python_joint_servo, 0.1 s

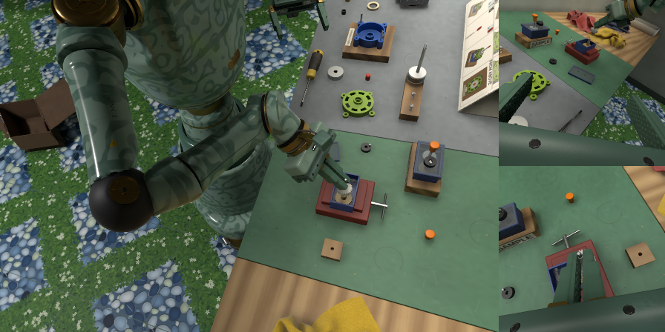R joints 73 54 -96 124 43 -85 -65, 499 -223 134, 70 -4 -72, -6 -100 0, 5. L joints -41 54 -7 140 113 -13 104, 274 151 161, 57 -79 -23, -79 -61 10, 110. Torso joints 345. Base. Camera 577 -579 798, -34 41 -84, 89 42 -16
right.servo_j([1.277, 0.936, -1.680, 2.159, 0.755, -1.489, -1.142])
right.gripper.move(0.005)
left.servo_j([-0.714, 0.935, -0.123, 2.438, 1.968, -0.224, 1.823])
left.gripper.move(0.110)
torso.move(0.345)
base.move(0.000, 0.000, 0.000)

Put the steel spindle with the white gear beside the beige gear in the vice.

right.servo_j([1.223, 0.831, -1.688, 2.116, 0.720, -1.556, -1.065])
right.gripper.move(0.000)
left.servo_j([-0.713, 0.938, -0.126, 2.439, 1.964, -0.220, 1.825])
